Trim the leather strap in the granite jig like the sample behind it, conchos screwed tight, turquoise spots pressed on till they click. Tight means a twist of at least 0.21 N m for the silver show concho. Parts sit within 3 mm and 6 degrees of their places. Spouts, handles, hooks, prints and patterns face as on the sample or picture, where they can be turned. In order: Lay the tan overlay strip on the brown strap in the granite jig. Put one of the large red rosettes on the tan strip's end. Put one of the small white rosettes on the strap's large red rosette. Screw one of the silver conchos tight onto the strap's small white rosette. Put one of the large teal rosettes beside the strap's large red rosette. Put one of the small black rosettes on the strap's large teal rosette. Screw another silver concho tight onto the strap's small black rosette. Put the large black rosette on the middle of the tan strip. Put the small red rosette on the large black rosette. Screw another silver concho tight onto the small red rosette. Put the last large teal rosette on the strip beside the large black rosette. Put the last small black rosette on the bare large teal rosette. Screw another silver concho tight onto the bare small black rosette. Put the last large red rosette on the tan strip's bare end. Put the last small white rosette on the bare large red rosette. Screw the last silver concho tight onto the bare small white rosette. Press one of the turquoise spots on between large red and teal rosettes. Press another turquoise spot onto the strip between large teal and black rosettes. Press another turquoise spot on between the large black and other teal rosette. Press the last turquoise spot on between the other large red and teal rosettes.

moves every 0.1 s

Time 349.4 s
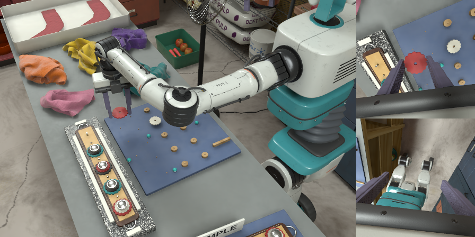C545 R583665571506595469584512553128e652618583 L448708460501600500596499527054e502648407

L450502480
L451504481e485524530
L455508483e487519534
L461510485
L473514489
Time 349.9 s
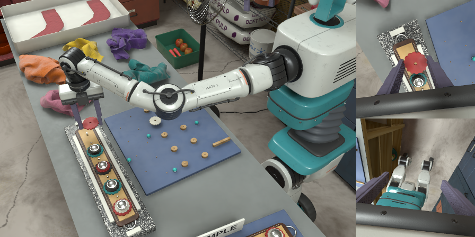C545 R583665571506595469584512553128e652618583 L425712450502600501596498527054e494660424

L482513494
L490511497
L495507499
L498503500
hold
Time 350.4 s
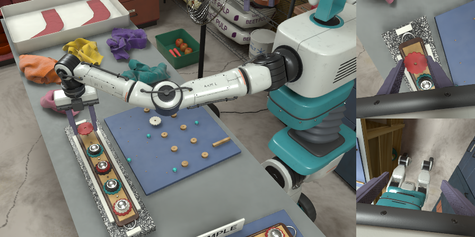C545 R583665571506595469584512553128e652618583 L421716449500600500596500527054e492661429

hold
L500505501
L500510501
L500512501
L500512500
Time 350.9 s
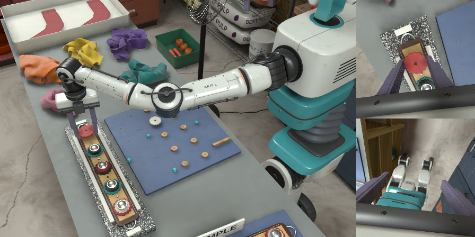C545 R583665571506595469584512553128e652618583 L421720450500600500596500527054e493663429

L500509500
L500507500
hold
L500501500500500500511
hold
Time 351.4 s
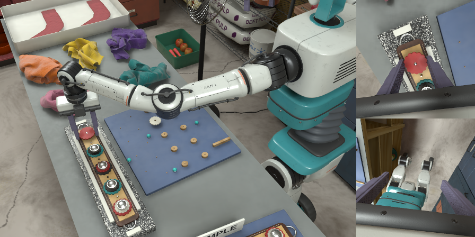C545 R583665571506595469584512553128e652618583 L421723449500600500596500527056e493664428

hold
hold
hold
hold
L500493500
L502485501500498500500
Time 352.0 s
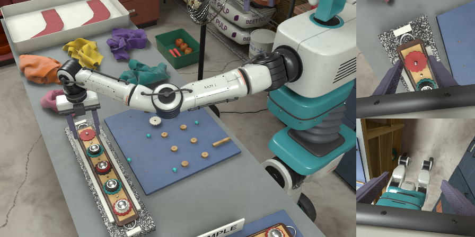C545 R583665571506595469584512553128e652618583 L421721450500600500596500528065e493663428

L509475503500496500500
L518470506500494500487
L532474511500491500500
L544483517500490500500
L551492519501491500500
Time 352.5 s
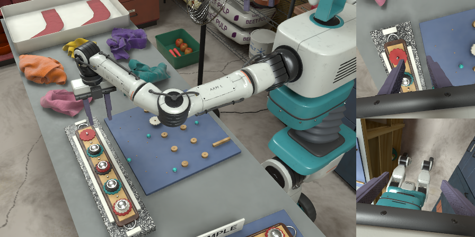C545 R583665571506595469584512553128e652618583 L437709456498600499591502541052e497657415

L553497520501491499500
L554500520501490498500
L553503520502490498500e514478482
L553506519502490498500e511483488
L551509519501490499500
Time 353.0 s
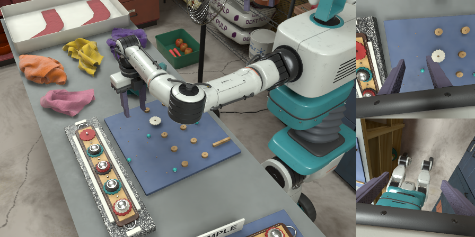C545 R583665571506595469584512553128e652618583 L466710466499600499582501557052e505642403

L545518517501491499500
L536524515501492499500
L523525510501494498500
L512522505501496499500
L505515502
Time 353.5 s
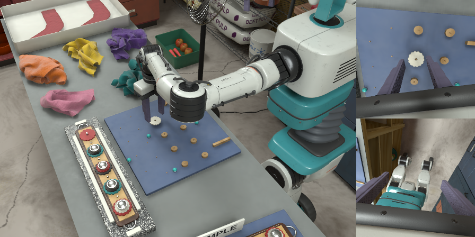C545 R583665571506595469584512553128e652618583 L480721471499600500575501566052e506640402

L501508501
L500504500
hold
hold
hold
L499505500500499500500
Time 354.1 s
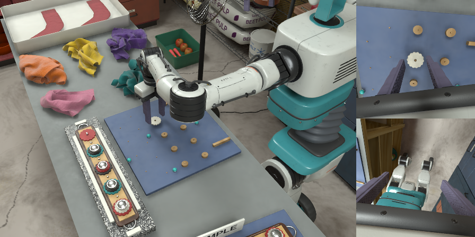C545 R583665571506595469584512553128e652618583 L480723471500600500575500566052e506640402

L499510500
L500510500
L500507500
L500504500
hold
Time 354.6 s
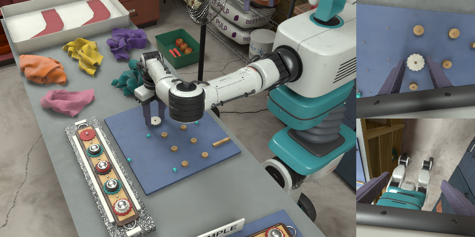C545 R583665571506595469584512553128e652618583 L480727471500600500574500567052e505641403

hold
L500500500500500500490
hold
hold
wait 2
L500500500500500500497
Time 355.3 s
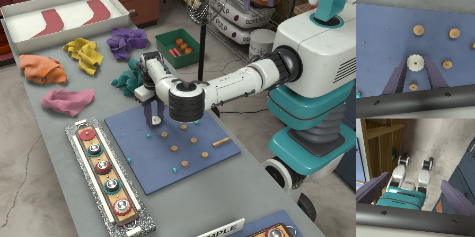C545 R583665571506595469584512553128e652618583 L480727471500600500574500567040e505641403

L500500500500500500490
hold
L500500500500500500509
hold
hold
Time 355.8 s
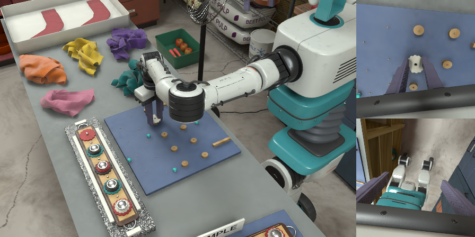C545 R583665571506595469584512553128e652618583 L480727471500600500574500567033e505641403

hold
hold
hold
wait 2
L500493500
L499484500
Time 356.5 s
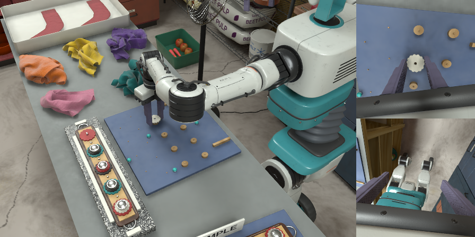C545 R583665571506595469584512553128e652618583 L479725471500600500574500567042e506641403

L495473498
L488466495
L475467491
L462473486
L454484483
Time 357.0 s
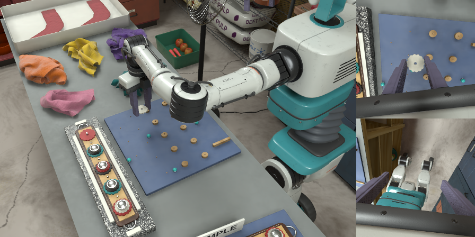C545 R583665571506595469584512553128e652618583 L466709466500600500574500567042e506640402

L450494482
L448499481
L448500481
L448502480
L448504481
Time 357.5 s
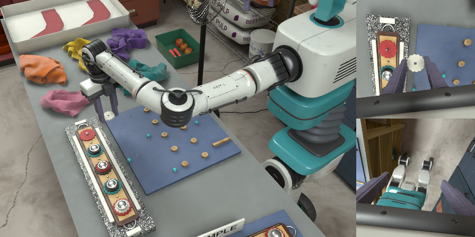C545 R583665571506595469584512553128e652618583 L438708456501600501574499567042e499653411

L451508482
L457512485
L470513489
L481513493
L489511496
